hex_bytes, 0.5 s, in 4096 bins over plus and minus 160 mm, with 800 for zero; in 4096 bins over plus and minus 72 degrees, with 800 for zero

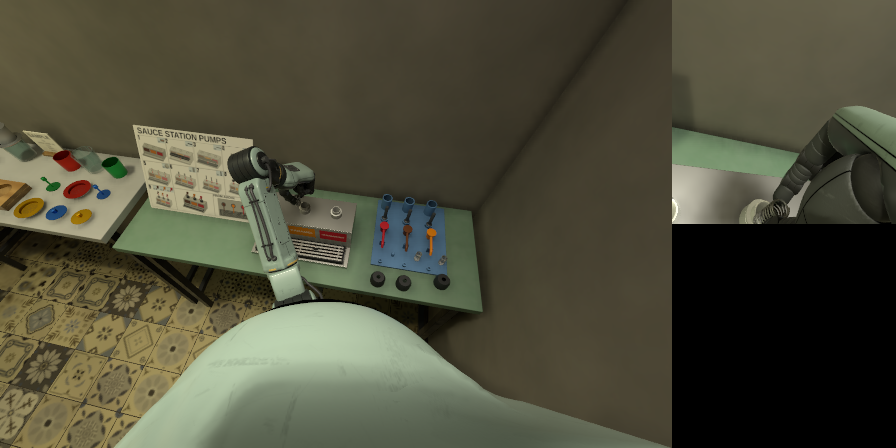R -118 653 541, 1 100 0, 65 0 76, 4, tips 20 40 149, 21 73 150, 9 54 78, -13 51 69. Base. Head -8 56. Camera 845, 0 83 56, 100 0 0

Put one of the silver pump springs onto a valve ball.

BE666F805800800800FFF800800800800800800800800800800800800800800800800800
